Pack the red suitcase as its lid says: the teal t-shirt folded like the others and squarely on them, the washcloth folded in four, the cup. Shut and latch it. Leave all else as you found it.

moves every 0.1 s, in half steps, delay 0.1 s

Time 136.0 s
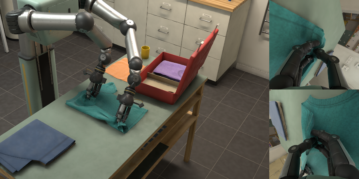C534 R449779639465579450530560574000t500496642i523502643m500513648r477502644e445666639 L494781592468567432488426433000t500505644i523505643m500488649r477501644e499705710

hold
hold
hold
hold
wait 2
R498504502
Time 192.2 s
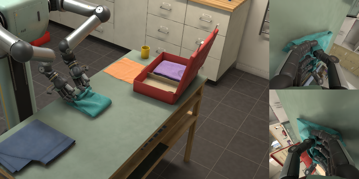C534 R429778633571563468451576541000t500495642i523501644m500512648r477502644e378685596 L444778656555564445557424468000t500503643i523501643m500486648r477502643e461685713

R492504506 L492504506
R492502504
Rt500509496m500488496r500499500 Lt500490495m500515495r500499500
R498496502t500503499i500503501m500492497r500503501 L496496500t500498498i500495501m500511496r500495501
R500494502t500494502i500509503m500498499r500509503 L498494500t500506501i500491503m500506498r500490503
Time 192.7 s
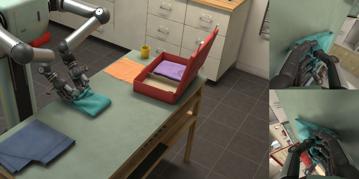C534 R427779634571563468451576541000t500495642i523501644m500512648r477502644e379688597 L443779657555564445557424468000t500503643i523501643m500486648r477502643e460687712

R502492500t500490503i500512503m500501499r500511503 L500492500t500512502i500487503m500501498r500486503
R502492500i500508502m500499498r500508502 L502492500t500508502i500493502m500504498r500490503
R500492500t500490502i500507501m500504499r500507501 L500492500t500510502i500493501m500500499r500492502
Rt500496500i500502500m500502500r500502500 L498494500t500504501i500497501m500499500r500497501
R498496502t500495500i500505500m500505500r500504500 L498496500t500506500i500494500m500495500r500495500
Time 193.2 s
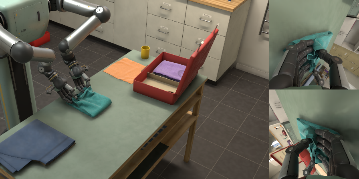C534 R428777633571563468451576541011t500485645i523513647m500513646r477513647e378686596 L444777657555564445557424469008t500514645i523488646m500489646r477488647e461685713

R496496504502500502500 L496496502m500495500
R492496506504500506500t500498500i500503500r500503500 L492496506504500504500r500496500
R488498508506500508500 L486498508506500508500e504476504
R484498512508500512500 L482498510508502512500e508468510
R480498514510498516500e490474488 L478500514510502514500e510470518
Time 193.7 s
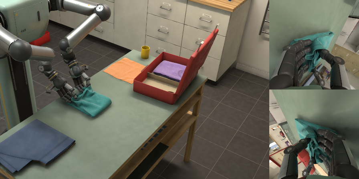C534 R426778634567569471446571545017t500482645i523517647m500517646r477517647e377683594 L442777658551568448561428465017t500518645i523484646m500483647r477483647e461681714

R478498516510498516500 L476500516512502516500e512478526
R476498518512498518500 L474498516514502518500
R476500520514498520500 L474500516514502520500
R476500516512498520500 L476498514514502520500
R476500516512500518500 L476498514512502518500
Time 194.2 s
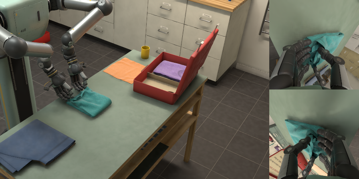C534 R421778638556580480435557550018t500482645i523517647m500517646r477517647e374678592 L437778662539581455570443457018t500519645i523483646m500483647r477483647e464677719

R480498514512500516500 L478498516512502516500
R482496512510498514500 L480498514510500514500
R482492512508498514500 L482494512508500512500
R482490512508500512500 L484488510508502512500
R484484512508500512500 L484482510508502512500
